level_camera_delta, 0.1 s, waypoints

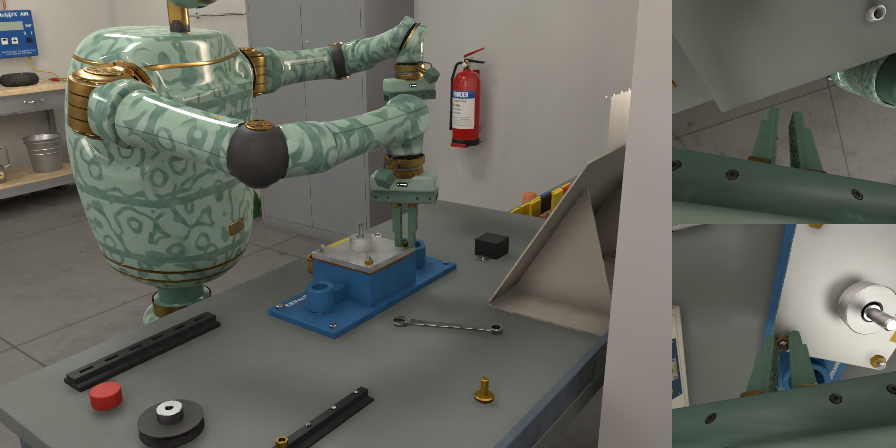R 106 394 1113, 0 100 0, -97 0 25, 12. L 157 279 1528, 0 100 0, -96 0 -28, 13. Base. Camera 491, -1 31 95, 100 4 0

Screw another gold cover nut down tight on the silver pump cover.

R500498499500579500488 L500499500500500499500 B499500500
